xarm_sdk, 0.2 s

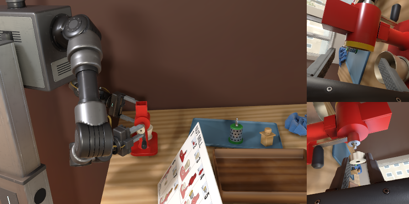R 210 -374 147, 96 -28 0, 0 0 100, 30. L 353 -269 157, 0 -97 -23, -12 23 -97, 84. Base. Camera -780 -957 769, 82 42 -40, 44 -90 -4
right.set_servo_cartesian([210.3, -373.6, 147.1, 89.9, -0.1, 73.5])
right.set_gripper_position(231)
left.set_servo_cartesian([353.3, -269.5, 156.6, -103.5, -6.5, -178.4])
left.set_gripper_position(651)
base.move(0.0, 0.0, 0.0)

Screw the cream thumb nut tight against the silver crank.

right.set_servo_cartesian([210.2, -374.7, 146.7, 89.9, -0.2, 73.5])
right.set_gripper_position(0)
left.set_servo_cartesian([353.9, -295.2, 149.5, -103.6, -6.4, -178.3])
